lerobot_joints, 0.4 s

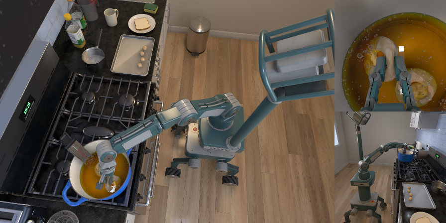R joints -37 51 46 20 66 120, 566 486 1023, 6 43 -90, 100 1 7, 12. Base. Camera 299 620 2052, 4 -45 -89, -99 -13 2
{"j1.pos": -36.7, "j2.pos": 50.6, "j3.pos": 46.1, "j4.pos": 20.1, "j5.pos": 65.8, "j6.pos": 119.8, "grip.pos": 17, "forward.pos": 0.0, "left.pos": 0.0, "turn_left.pos": 0.0}

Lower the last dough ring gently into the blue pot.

{"j1.pos": -35.5, "j2.pos": 53.8, "j3.pos": 42.0, "j4.pos": 23.7, "j5.pos": 68.8, "j6.pos": 119.8, "grip.pos": 49, "forward.pos": 0.1, "left.pos": 0.1, "turn_left.pos": 0.0}
